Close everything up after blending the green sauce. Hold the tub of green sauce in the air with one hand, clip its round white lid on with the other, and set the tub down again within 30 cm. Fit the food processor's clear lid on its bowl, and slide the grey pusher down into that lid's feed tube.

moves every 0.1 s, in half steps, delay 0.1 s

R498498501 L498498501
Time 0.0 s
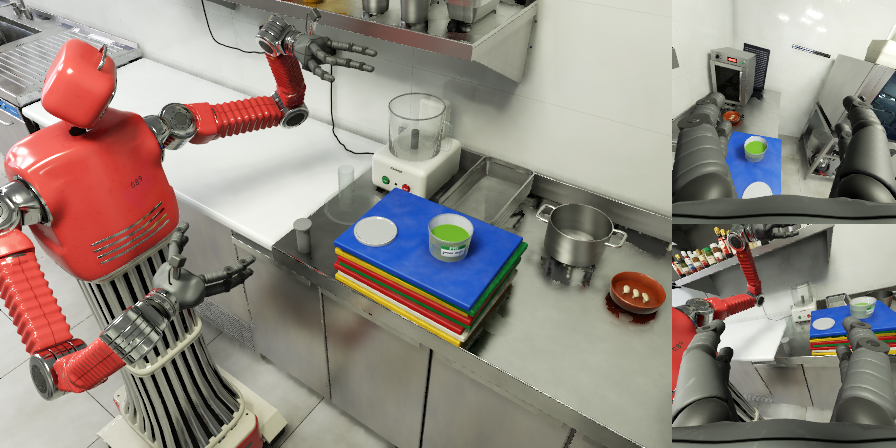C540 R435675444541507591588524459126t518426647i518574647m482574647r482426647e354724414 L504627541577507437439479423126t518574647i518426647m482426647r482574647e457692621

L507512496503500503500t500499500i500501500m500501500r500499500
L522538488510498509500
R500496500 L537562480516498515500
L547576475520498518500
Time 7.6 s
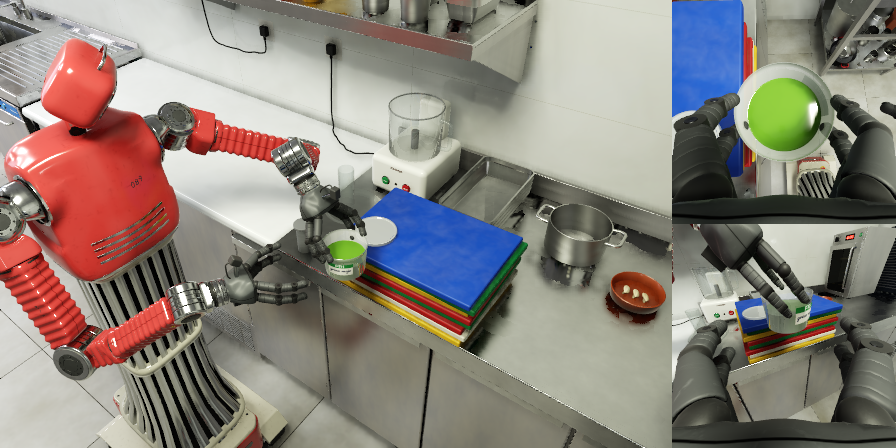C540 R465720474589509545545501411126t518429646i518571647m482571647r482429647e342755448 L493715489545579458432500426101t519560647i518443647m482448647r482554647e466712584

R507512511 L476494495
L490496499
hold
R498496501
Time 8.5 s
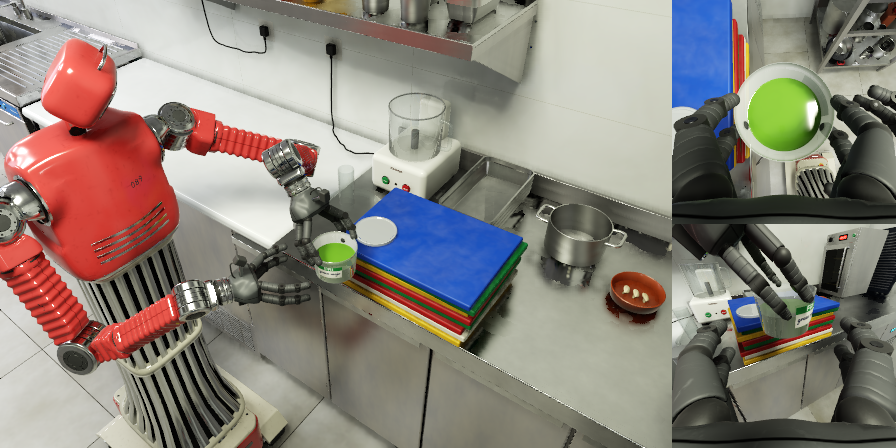C540 R466722476591509542542500409126t518429646i518571647m482571647r482429647e341757453 L489715488544579457431500428101t519560647i518443647m482448647r482554647e466712582

hold
L498494501
Lt499473500i501543496m501540495r501459495
R511498505t500503500i500499500m500499500r500501500
R533502516t500507502i500490503m500490503r500510503 Li501543496m501540495r501459495
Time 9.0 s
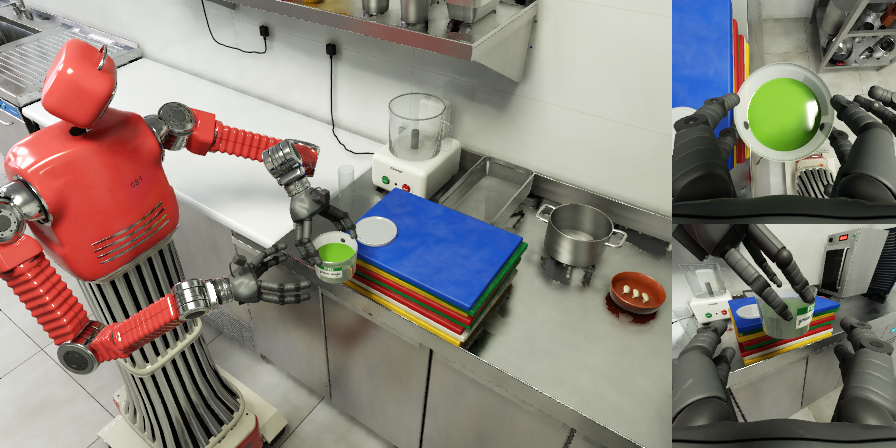C540 R466722476591509542542500409126t518429646i518571647m482571647r482429647e341757453 L489715488544579457431500428101t519560647i518443647m482448647r482554647e466712582

R555504527500502500500t500502500i500499500m500499500r500501500 Li501543496m501540495r501459495
R567506533t500503501i500495501m500495501r500505501 Li501543496m501540495r501459495
R566504530t500510502i500485503m500485503r500515503 Li501543496m501540495r501459495
R558502528t500499500i500499500m500499500r500501500 Li501543496m501540495r501459495
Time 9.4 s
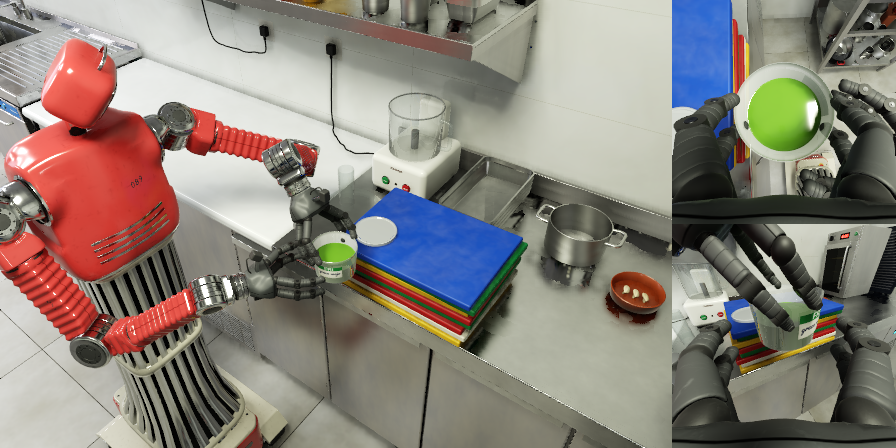C540 R476723481591509541541500409117t518433647i518566648m482566648r482434648e349754457 L489715488544579457431500428101t519560647i518443647m482448647r482554647e466712582

R546502522t500495498i500506498m500506498r500494498 Li501543496m501540495r501459495
R535502517 Li501543496m501540495r501459495
R522498511t500498499 Li501543496m501540495r501459495
R508498507 Li502543496m501540495r501459495
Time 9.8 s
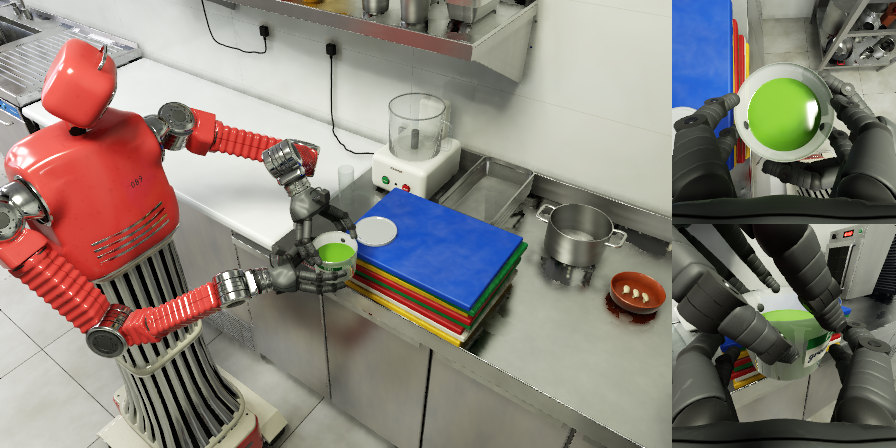C540 R487724485591509541541500409118t518432647i518566647m482566647r482434647e358750460 L489715488544579457431500428101t519560647i518443647m482448647r482554647e466712582

Li502543496m502540495r502459495
Li502543496m502540495r502459495
Li502543496m502540495r502459495
Rt500505500i500497500m500497500r500503500 Li502543496m502540495r502459495
Rt500509500i500494500m500494500r500506500 Li502543496m502540495r502459495
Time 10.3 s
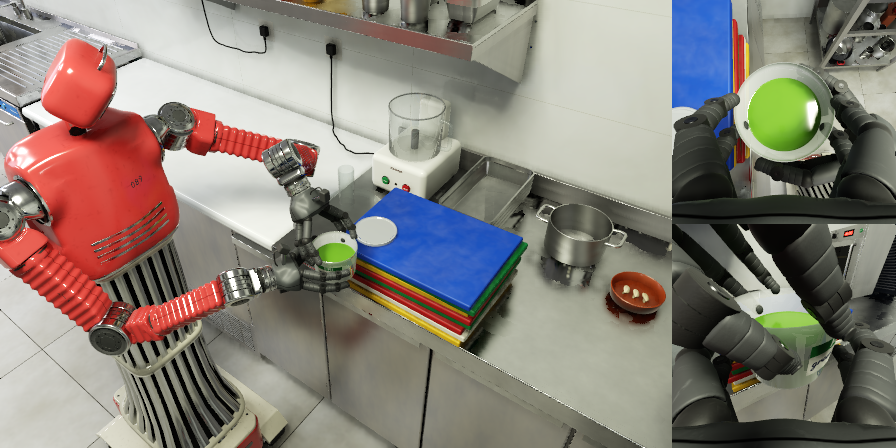C540 R489725486591509541541500409119t518432647i518567647m482567647r482433647e359749461 L489715488544579457431500428101t519560647i518443647m482448647r482554647e466712582

Rt500511500i500491500m500491500r500509500 Li502543496m502540495r502459495
Rt500509500i500490500m500490500r500510500 Li502543496m502540495r502459495
Rt500506500i500489500m500489500r500511500 Li502543496m502540495r502459495
Rt500497500i500502500m500489500r500511500 Lt499473500i502543496m502540495r502459495
